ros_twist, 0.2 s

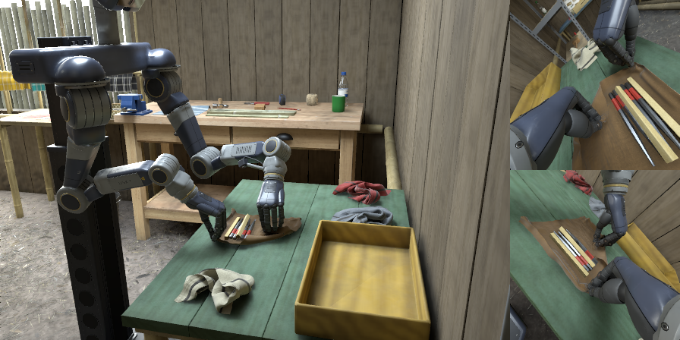R 356 -93 31, 3 1 -100, 94 34 3, 0, tips 13 44 125, 21 53 126, 4 48 126, -13 47 122, -28 49 109. L 487 -9 26, 0 -3 -100, -4 100 -3, 0, tips 13 -38 125, 17 -51 126, 4 -48 125, -13 -47 122, -28 -49 109. Base. Camera 776 -1149 580, -26 92 -30, 97 26 -2

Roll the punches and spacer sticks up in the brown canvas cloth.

right_twist: {linear: {x: 0.000, y: 0.000, z: 0.000}, angular: {x: 0.00, y: 0.00, z: 0.00}}
right_gripper: {position: 0.000}
right_thumb: {thumb_x: 0.000, thumb_y: 0.000, thumb_z: 0.000}
right_index: {index_x: 0.000, index_y: 0.000, index_z: 0.000}
right_middle: {middle_x: 0.000, middle_y: 0.000, middle_z: 0.000}
right_ring: {ring_x: 0.000, ring_y: 0.000, ring_z: 0.000}
right_little: {little_x: 0.000, little_y: 0.000, little_z: 0.000}
left_twist: {linear: {x: 0.014, y: -0.019, z: 0.048}, angular: {x: 0.00, y: 0.00, z: 0.25}}
left_gripper: {position: 0.000}
left_thumb: {thumb_x: 0.000, thumb_y: 0.000, thumb_z: 0.000}
left_index: {index_x: 0.000, index_y: 0.000, index_z: 0.000}
left_middle: {middle_x: 0.000, middle_y: 0.000, middle_z: 0.000}
left_ring: {ring_x: 0.000, ring_y: 0.000, ring_z: 0.000}
left_little: {little_x: 0.000, little_y: 0.000, little_z: 0.000}
cmd_vel: {linear: {x: 0.000, y: 0.000}, angular: {z: 0.00}}
